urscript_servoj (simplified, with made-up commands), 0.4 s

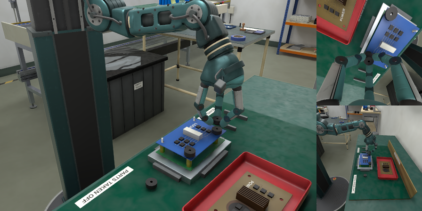R joints -27 9 91 -12 -62 -162, 464 177 110, 0 0 -100, -98 -20 0, 19, tips 0 -18 152, 15 9 152, -16 9 152. Torso joints 825. Base. Camera 849 -243 428, -75 49 -46, 55 84 0
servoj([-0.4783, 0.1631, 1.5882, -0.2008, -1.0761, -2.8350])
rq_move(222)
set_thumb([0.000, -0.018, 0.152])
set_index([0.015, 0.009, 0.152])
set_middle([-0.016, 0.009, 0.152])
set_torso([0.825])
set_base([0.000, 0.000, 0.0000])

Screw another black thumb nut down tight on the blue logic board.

servoj([-0.4834, 0.1520, 1.6095, -0.2061, -1.0834, -2.8293])
rq_move(247)
set_thumb([0.000, -0.007, 0.147])
set_index([0.002, 0.001, 0.144])
set_middle([-0.003, -0.001, 0.144])
set_base([-0.047, 0.000, 0.0012])
